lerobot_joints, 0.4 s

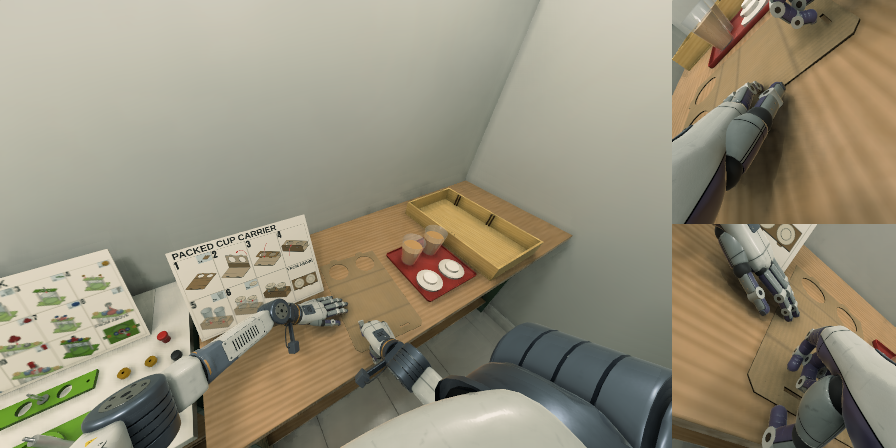R joints -37 14 -2 121 -7 -41 24, 326 -256 874, 14 -2 -99, 98 -12 14, 25, tips 16 19 106, 16 74 107, 6 44 75, -10 40 66, -22 39 60. L joints 48 -1 -91 49 100 -31 -66, 469 -158 826, 3 -14 -99, 2 99 -14, 34, tips 55 -104 75, 27 -147 90, 4 -159 93, -18 -148 93, -40 -123 85. Torso joints 884. Base. Camera 119 -35 1605, 67 -36 -65, -47 -88 0
{"right_j1.pos": -37.1, "right_j2.pos": 13.5, "right_j3.pos": -2.1, "right_j4.pos": 121.2, "right_j5.pos": -7.1, "right_j6.pos": -40.7, "right_j7.pos": 23.9, "right_grip.pos": 26, "right_thumb_x.pos": 16.0, "right_thumb_y.pos": 19.4, "right_thumb_z.pos": 106.0, "right_index_x.pos": 16.4, "right_index_y.pos": 74.4, "right_index_z.pos": 107.3, "right_middle_x.pos": 6.1, "right_middle_y.pos": 43.9, "right_middle_z.pos": 74.5, "right_ring_x.pos": -9.7, "right_ring_y.pos": 40.5, "right_ring_z.pos": 66.3, "right_little_x.pos": -21.7, "right_little_y.pos": 39.0, "right_little_z.pos": 60.0, "left_j1.pos": 47.7, "left_j2.pos": -1.0, "left_j3.pos": -90.7, "left_j4.pos": 48.5, "left_j5.pos": 100.1, "left_j6.pos": -31.3, "left_j7.pos": -65.6, "left_grip.pos": 36, "left_thumb_x.pos": 55.4, "left_thumb_y.pos": -103.7, "left_thumb_z.pos": 74.5, "left_index_x.pos": 27.1, "left_index_y.pos": -146.8, "left_index_z.pos": 90.4, "left_middle_x.pos": 4.5, "left_middle_y.pos": -159.2, "left_middle_z.pos": 93.1, "left_ring_x.pos": -18.0, "left_ring_y.pos": -148.2, "left_ring_z.pos": 92.5, "left_little_x.pos": -40.0, "left_little_y.pos": -123.5, "left_little_z.pos": 84.8, "t1.pos": 884.5, "forward.pos": 0.0, "left.pos": 0.0, "turn_left.pos": 0.0}

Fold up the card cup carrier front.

{"right_j1.pos": -36.0, "right_j2.pos": 14.3, "right_j3.pos": -2.0, "right_j4.pos": 120.4, "right_j5.pos": -6.0, "right_j6.pos": -41.2, "right_j7.pos": 23.9, "right_grip.pos": 26, "right_thumb_x.pos": 16.0, "right_thumb_y.pos": 19.2, "right_thumb_z.pos": 105.9, "right_index_x.pos": 16.6, "right_index_y.pos": 74.8, "right_index_z.pos": 107.0, "right_middle_x.pos": 6.1, "right_middle_y.pos": 43.9, "right_middle_z.pos": 74.6, "right_ring_x.pos": -9.7, "right_ring_y.pos": 40.0, "right_ring_z.pos": 66.0, "right_little_x.pos": -21.5, "right_little_y.pos": 39.0, "right_little_z.pos": 60.1, "left_j1.pos": 48.9, "left_j2.pos": -6.4, "left_j3.pos": -94.9, "left_j4.pos": 40.3, "left_j5.pos": 97.7, "left_j6.pos": -34.8, "left_j7.pos": -60.9, "left_grip.pos": 19, "left_thumb_x.pos": 55.9, "left_thumb_y.pos": -103.3, "left_thumb_z.pos": 75.4, "left_index_x.pos": 26.0, "left_index_y.pos": -136.3, "left_index_z.pos": 103.9, "left_middle_x.pos": 2.5, "left_middle_y.pos": -138.1, "left_middle_z.pos": 115.1, "left_ring_x.pos": -18.0, "left_ring_y.pos": -134.2, "left_ring_z.pos": 107.5, "left_little_x.pos": -40.0, "left_little_y.pos": -123.7, "left_little_z.pos": 84.8, "t1.pos": 883.2, "forward.pos": 0.0, "left.pos": 0.2, "turn_left.pos": 0.0}
